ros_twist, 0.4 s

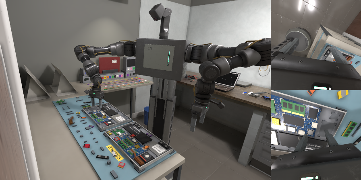R 337 -382 63, 1 -1 -100, 3 -100 1, 59. L 397 339 158, 0 0 -100, 97 -26 0, 110. Base. Camera 1182 364 570, -85 -42 -32, -46 89 5

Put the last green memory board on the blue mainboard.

right_twist: {linear: {x: -0.023, y: -0.122, z: 0.000}, angular: {x: 0.01, y: -0.01, z: -1.86}}
right_gripper: {position: 0.078}
left_twist: {linear: {x: 0.000, y: 0.000, z: 0.000}, angular: {x: 0.00, y: 0.00, z: 0.00}}
left_gripper: {position: 0.110}
cmd_vel: {linear: {x: 0.000, y: 0.000}, angular: {z: 0.000}}
